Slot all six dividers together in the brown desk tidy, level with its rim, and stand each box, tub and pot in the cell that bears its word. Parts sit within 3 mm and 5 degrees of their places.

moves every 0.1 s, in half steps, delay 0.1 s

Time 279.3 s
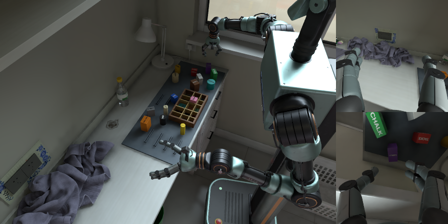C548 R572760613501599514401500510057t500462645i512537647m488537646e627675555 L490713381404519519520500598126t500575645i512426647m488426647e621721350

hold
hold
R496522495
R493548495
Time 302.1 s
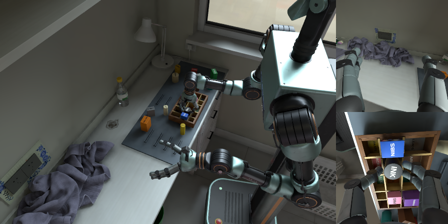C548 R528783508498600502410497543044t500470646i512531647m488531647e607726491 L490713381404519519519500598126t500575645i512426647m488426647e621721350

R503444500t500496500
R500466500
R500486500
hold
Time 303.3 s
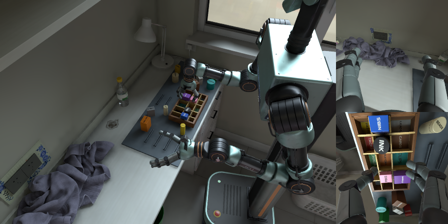C548 R527772524498600503410497543061t500461646i512538647m488538647e606726510 L490713397404519519519500598126t500575645i512426647m488426647e621721368

B512452501
B509464500
B505479500
hold
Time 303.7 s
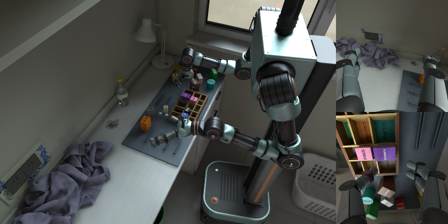C548 R526773547498600502410498543061t500461646i512538647m488538647e605726531 L488713420404519519519500598126t500575645i512426647m488426647e620720388

hold
hold
hold
hold
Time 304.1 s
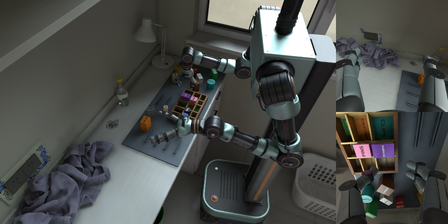C548 R526772547498600503410497543061t500461646i512538647m488538647e605726532 L489713420404519519519500598126t500575645i512426647m488426647e620720389

hold
hold
hold
hold
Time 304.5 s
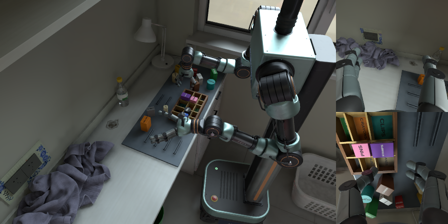C548 R526773548498600502410497543061t500461646i512538647m488538647e604726533 L488713421404519519519500598126t500575645i512426647m488426647e620721390

hold
R496500527500506500500
R491502557500514500500
R488502586500520500500
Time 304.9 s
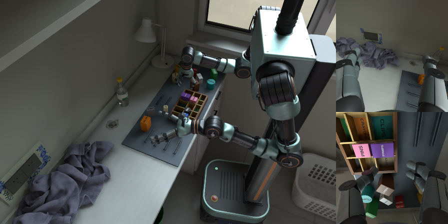C548 R526772549498600503410497544061t500461646i512538647m488538647e604726535 L488713420404519519519500598126t500575645i512426647m488426647e620721390

R486502595497522500500
R485500604497524500500
R485500601500524500500
R486502598500524500500
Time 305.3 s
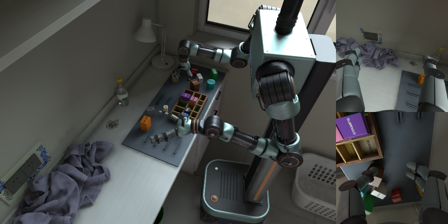C548 R522773569499600501418499558061t500461646i512538647m488538647e600720551 L488713421404519519519500598126t500575645i512426647m488426647e620721390

R484504599500524500500
R484506599500524500500
R485508601500524500500
R485508601500524500500
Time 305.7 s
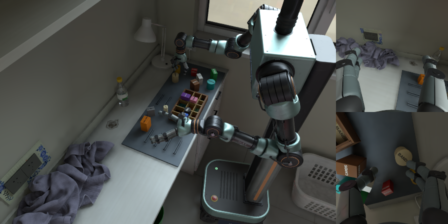C548 R519775590500600501430499571061t500461646i512538647m488538647e594713562 L488713421404519519519500598126t500575645i512426647m488426647e620720390

R484508597500522500500
R487516578501516502500
R494524552501510502500
R499518524501506502500
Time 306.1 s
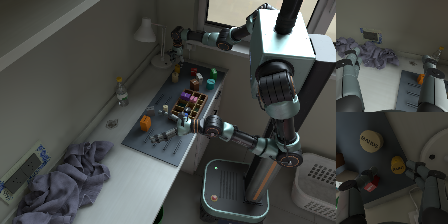C548 R515777610500600500441500581061t500461646i512538647m488538647e582704568 L488713421404519519519500598126t500575645i512426647m488426647e620720390

hold
hold
hold
hold
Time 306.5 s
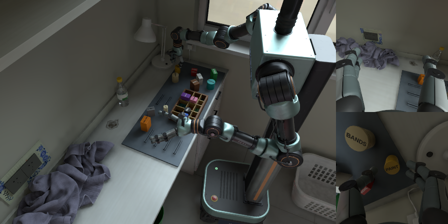C548 R515780613500600500443499582061t500461646i512538647m488538647e579702569 L488713421404519519519500598126t500575645i512426647m488426647e620720390

hold
R506514500t500505500i500495500m500495500
R511530504499500498500
R510536502t500505500i500495500m500495500
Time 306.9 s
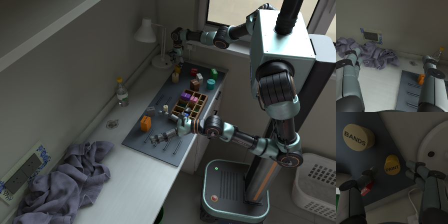C548 R516782614500600500443500582057t500463646i512536647m488537647e578702569 L488713421404519519519500598126t500575645i512426647m488426647e620720390

R504532499t500505500i500495500m500495500
R502518499t500505500i500495500m500495500
R502504499t500505500i500495500m500495500
Rt500505500i500495500m500495500
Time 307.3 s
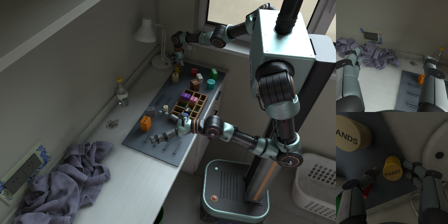C548 R516788614500600500443500582045t500469646i512531647m488531647e574699568 L488713421404519519519500598126t500575645i512426647m488426647e620720390

Rt500505500i500495500m500495500
Rt500505500i500495500m500495500
R502494499t500505500i500495500m500495500
R502480499t500501500i500495500m500495500
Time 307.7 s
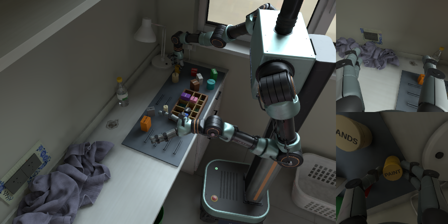C548 R517788614500600500443500582035t500474646i512526647m488526647e574699568 L488713421404519519519500598126t500575645i512426647m488426647e620720390

R502464496t500503499i500498499m500498499
R507450484t500508497i500495498m500496498
R516446469500496500500t500513496i500493498m500494498
R520444455500494500500i500492498m500492498
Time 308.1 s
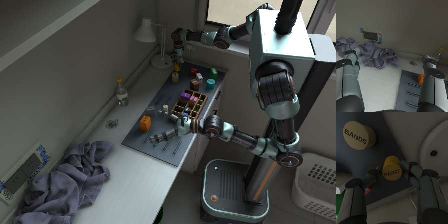C548 R517781612500600500443500582033t500475645i512525647m488525646e579703568 L488713421404519519519500598126t500575645i512426647m488426647e620720390

R525448440500492500500
R530452420500490500500i500491498
R535466411500490500500
R538476405500490500500
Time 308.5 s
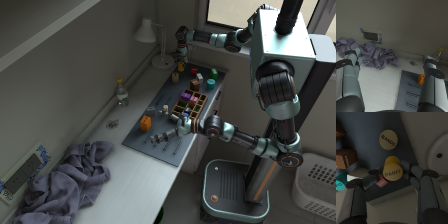C548 R523771598500600501438500578032t500476645i512525647m488525646e595709569 L488713421404519519519500598126t500575645i512426647m488426647e620720390

R540482401500490500500
R540484401500490500500
R538490403497492500500
R539494400497492500500
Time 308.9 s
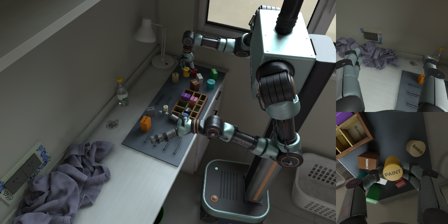C548 R531768578500600501433499574032t500475645i512525647m488525646e608714564 L488713421404519519519500598126t500575645i512426647m488426647e620720390

R537496401500490500500
R540498401500490500500
R542502400500490500500
R538506405500490500500
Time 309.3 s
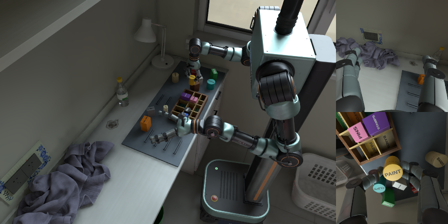C548 R539767558500600501428499569032t500475645i512525647m488525646e616721552 L488713421404519519519500598126t500575645i512426647m488426647e620721390

R533514421499492498500
R523516447499494498500
R512512471
hold
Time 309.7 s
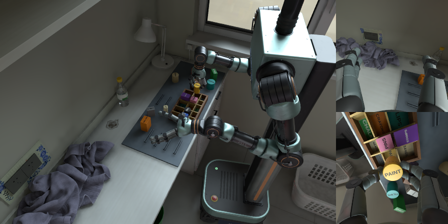C548 R545770543500600501424499565032t500475645i512525647m488525646e622726534 L488713420404519519519500598126t500575645i512426647m488426647e620721390

hold
hold
hold
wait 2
R503508500501500502500
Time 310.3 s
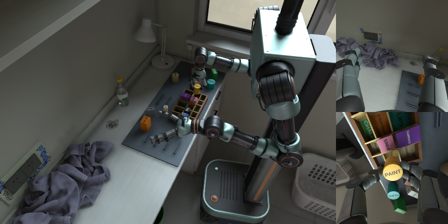C548 R545771543500600501424500565032t500475645i512525647m488525646e622726532 L488713421404519519519500598126t500575645i512426647m488426647e620721390

R503520500
R503530500
R502534499
R502530499
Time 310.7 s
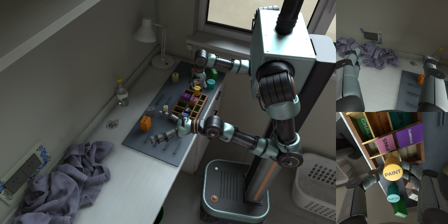C548 R545776543500600501424499565032t500475645i512525647m488525646e623726531 L488713421404519519519500598126t500575645i512426647m488426647e620721390

R502524499
R502530499
R500538500
R501532502
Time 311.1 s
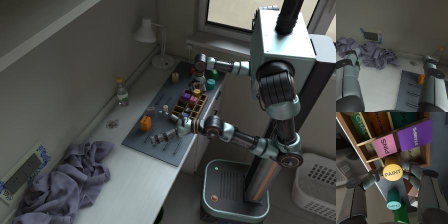C548 R545783543500600501424499565032t500475645i512525647m488525646e623726530 L488713421404519519519500598126t500575645i512426647m488426647e620721390

R501522502
hold
hold
hold
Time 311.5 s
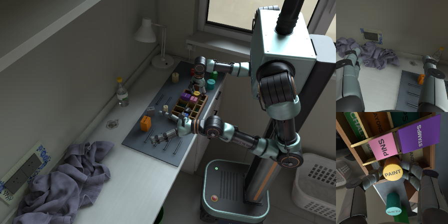C548 R545786543499600501424499565032t500476645i512524647m488525646e623726529 L489713420404519519519500598126t500575645i512426647m488426647e620720390

hold
Rt500505499i500495499m500496499
Rt500501500i500500501m500500501
R502502499t500498500i500502500m500502500
Rt500497500i500503500m500503500
R502500499t500497500i500505500m500504500
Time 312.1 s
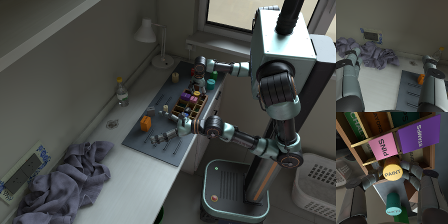C548 R545786543499600501424499565034t500474645i512525647m488526647e623726529 L489713420404519519519500598126t500575645i512426647m488426647e620721390

R502494499t500492500i500509501m500508500
R500470500t500485500i500519500m500518500
R498446504i500515500
R485440526500504500500i500509500m500509500
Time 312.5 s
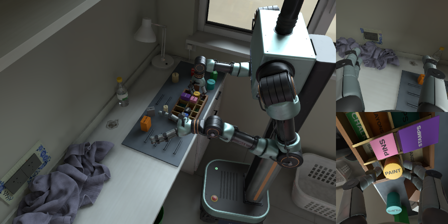C548 R545784543499600501424499565051t500466646i512534647m488534647e623726530 L488713421404519519519500598126t500575645i512426647m488426647e620721390

R469448550500508500500i500502500m500502500
R453472571500512500500
R443490584499512498500
R438498588499514498500
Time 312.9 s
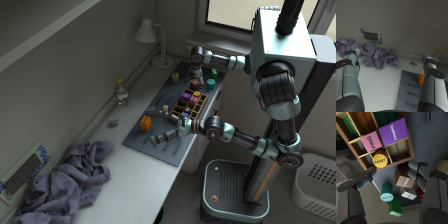C548 R539774552499600501428498569068t500457645i512542647m488542647e617725541 L489713420404519519519500598126t500575645i512426647m488426647e620721390

R440498587500514500500
R441498588501514502500
R443498587501514502500
R443504587500514500500
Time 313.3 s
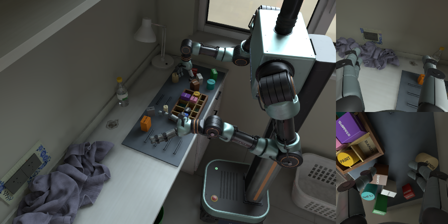C548 R525774571500600501435500576068t500457645i512542647m488542647e603720554 L488713421404519519519500598126t500575645i512426647m488426647e620721390

R443514582498514501500
R456524566501510502500
R469528547501506502500
R487518522
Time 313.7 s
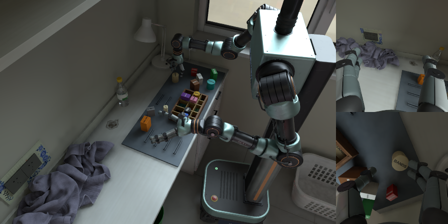C548 R514777588500600500442501582068t500457645i512542647m488542647e588713559 L488713421404519519519500598126t500575645i512426647m488426647e620720390

hold
hold
R502498499
hold
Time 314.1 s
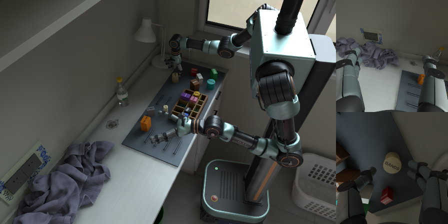C548 R512780591500600500443500582068t500457645i512542647m488542647e584712560 L488713421404519519519500598126t500575645i512426647m488426647e620720390

hold
hold
hold
R503512497500502500500t500505500i500495500m500495500
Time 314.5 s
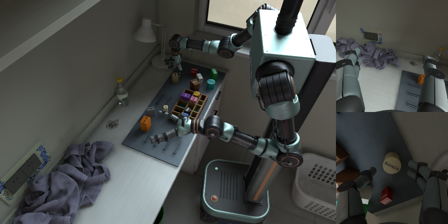C548 R512780591500600500443500582068t500457645i512542647m488542647e584711559 L488713421404519519519500598126t500575645i512426647m488426647e620720390

R503526497
R503530497t500505500i500495500m500495500
R502526499t500505500i500495500m500495500
R502516499t500505500i500495500m500495500
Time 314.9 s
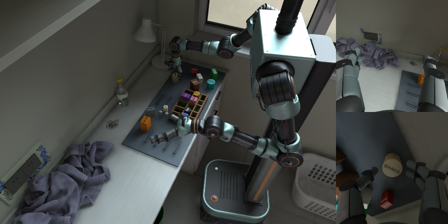C548 R512784591500600500444500583059t500462645i512538647m488538647e583712558 L488713421404519519519500598126t500575645i512426647m488426647e620720390

Rt500505500i500495500m500495500
Rt500505500i500495500m500495500
R503498497t500505500i500495500m500495500
Rt500505500i500495500m500495500
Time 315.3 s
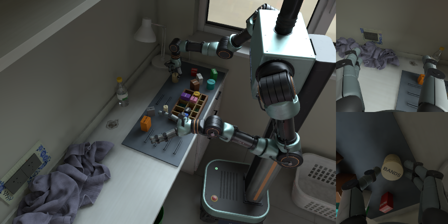C548 R512787591500600500444500583048t500467645i512533647m488533647e582712558 L488713421404519519519500598126t500575645i512426647m488426647e620720390

R502496499t500505500i500495500m500494500
R502484499t500505500i500494500m500494500
R503472495t500501500i500499500m500499500
R515464472t500505499i500496499m500497499
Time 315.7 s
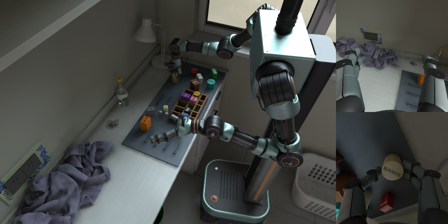C548 R512786591500600500444500583040t500471646i512528647m488528647e583712558 L488713421404519519519500598126t500575645i512426647m488426647e620720390

R528460443t500510497i500494498m500494498
R540456420501500502500t500512496i500491497m500491497
R543452412m500492498
R544456409t500512497i500490498m500491498
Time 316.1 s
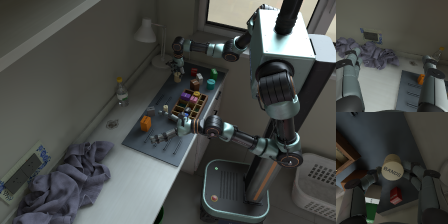C548 R517778581499600501444499583038t500472645i512528647m488527647e593716556 L488713421404519519519500598126t500575645i512426647m488426647e620720390

R545460405
R545466405i500491498
R545470407
R538480421502500499500
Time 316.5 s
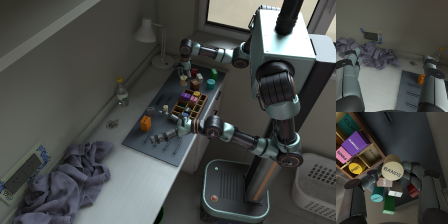C548 R526770561499600501444499583038t500472645i512528647m488527647e604722548 L488713421404519519519500598126t500575645i512426647m488426647e620720390

R528490443
R516496469
hold
hold
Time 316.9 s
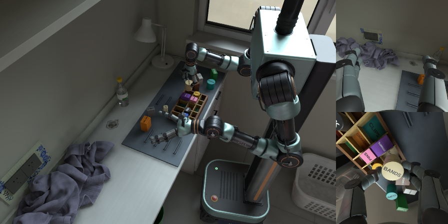C548 R532767548499600502444498583038t500472645i512528647m488527647e609726537 L488713420404519519519500598126t500575645i512426647m488426647e620721390

hold
hold
hold
hold
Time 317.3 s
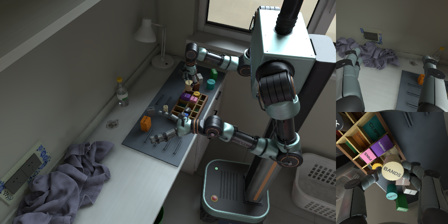C548 R532767549500600501444499583038t500472645i512528647m488527647e609726537 L488713421404519519519500598126t500575645i512426647m488426647e620721390

R503512497499500498500
R504526499
R504538499
R502540499498500501500
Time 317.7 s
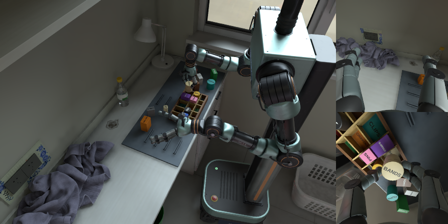C548 R532770549500600501444500583038t500472645i512528647m488527647e609726536 L488713421404519519519500598126t500575645i512426647m488426647e620721390

R502534499
R502524499
R504528499
R502538499
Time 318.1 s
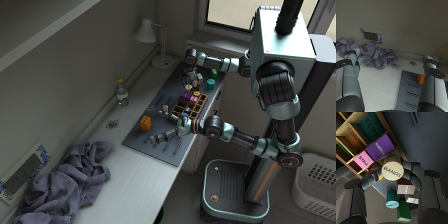C548 R532778548500600500444500583038t500473645i512528647m488527647e610726535 L488713421404519519519500598126t500575645i512426647m488426647e620721390

R503534500
R501522502
R501510502
hold
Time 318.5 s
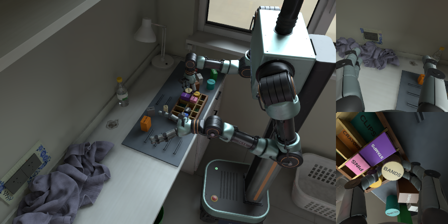C548 R532785549500600500444500583038t500473645i512528647m488527647e610726534 L488713421404519519519500598126t500575645i512426647m488426647e620721390

R502500499
hold
Rt500509498i500493499m500493499
R502498499t500503500i500498500m500498500
Rt500499500i500501500m500501500
R502498499t500498500i500502500m500502500
R502496499t500497500i500503500m500503500
Rt500496500i500504500m500504500
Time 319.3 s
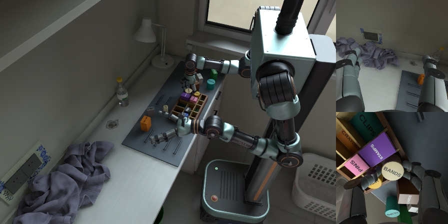C548 R532785549500600500444500583042t500470646i512530647m488529647e610726534 L488713421404519519519500598126t500575645i512426647m488426647e620721390

R500490500
R501468502t500497500i500502500
R504446507500498500500
R511446535500488500500
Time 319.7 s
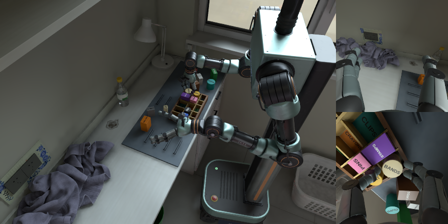C548 R532780549500600500444500583049t500467646i512533647m488532647e610726535 L488713421404519519519500598126t500575645i512426647m488426647e620721390

R517460567500476500500
R522480591500466500500
R526492603500462500500
R528498605500460500500
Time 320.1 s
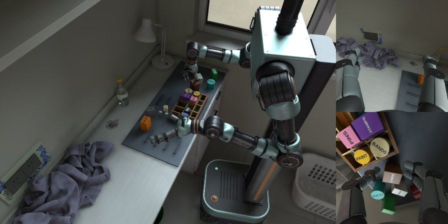C548 R536774563500600500429500571049t500466646i512533647m488533647e613722549 L488713421404519519519500598126t500575645i512426647m488426647e620721390

R525498604500460500500
R525498602500462500500
R526500603500462500500
R525504602500462500500
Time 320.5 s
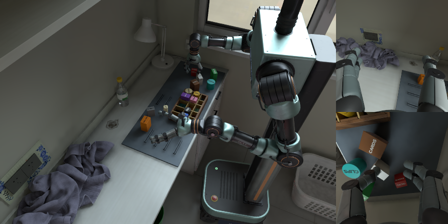C548 R541774586500600500412500548049t500466646i512533647m488533647e618711569 L488713421404519519519500598126t500575645i512426647m488426647e620721390

R524510597500462500500
R518526574501472502500
R512538545501484502500
R507528518
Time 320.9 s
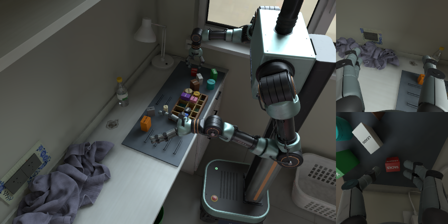C548 R545778604500600500404500526049t500466646i512533647m488533647e618703577 L488713421404519519519500598126t500575645i512426647m488426647e620720390

R503508503
hold
R502496496500500500500
R502500496
R502512499500498500500
